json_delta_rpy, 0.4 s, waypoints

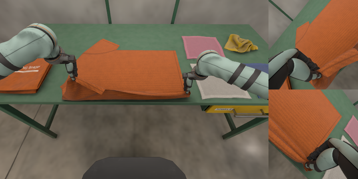R 476 -256 886, -40 0 -92, 92 -1 -40, 0, tips 13 29 105, 18 41 105, 2 41 105. L 467 249 998, -29 0 -96, -96 1 29, 0, tips 13 -30 106, 18 -41 105, 4 -40 106. Base. Head 0 50. Camera 109 0 1409, 58 0 -81, 0 -100 0

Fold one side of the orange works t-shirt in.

{"right": {"position": {"x": 17.2, "y": 0.0, "z": -1.5}, "rotation": {"roll": 0.1, "pitch": 5.7, "yaw": 0.0}, "thumb": {"thumb_x": 4.0, "thumb_y": 32.7, "thumb_z": -16.1}, "index": {"index_x": -2.7, "index_y": -20.7, "index_z": -11.2}, "middle": {"middle_x": 2.3, "middle_y": -8.8, "middle_z": -5.2}}, "left": {"position": {"x": 59.0, "y": -0.4, "z": -9.3}, "rotation": {"roll": 0.0, "pitch": 0.1, "yaw": 0.0}, "grip": 0.01, "thumb": {"thumb_x": 4.0, "thumb_y": -34.0, "thumb_z": -17.0}, "index": {"index_x": -3.7, "index_y": 20.3, "index_z": -10.7}, "middle": {"middle_x": 0.3, "middle_y": 10.0, "middle_z": -5.8}}, "base": {"forward": 0.0, "left": -0.1, "turn_left": 0.0}}
